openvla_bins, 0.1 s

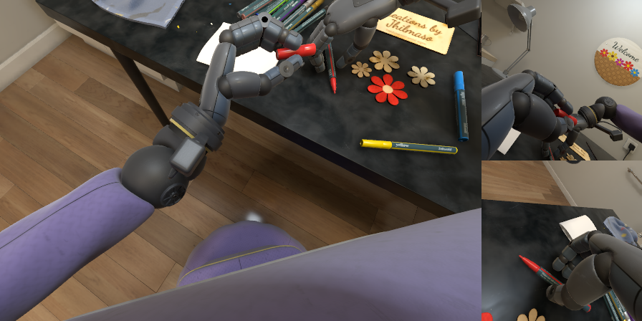R 162 -177 372, 3 36 93, -100 -4 5, 21, tips 17 22 106, 26 59 106, 7 59 106. L 54 -118 235, 97 -23 8, 23 97 -1, 2, tips 17 -32 105, 26 -49 106, 7 -49 106. Camera 301, 0 -36 -93

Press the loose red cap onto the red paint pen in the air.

129 130 130 128 128 128 66 128 128 128 128 128 128 128 128 128 128 128 128 128 128 128 0 128 128 128 128 128 128 128 128 128
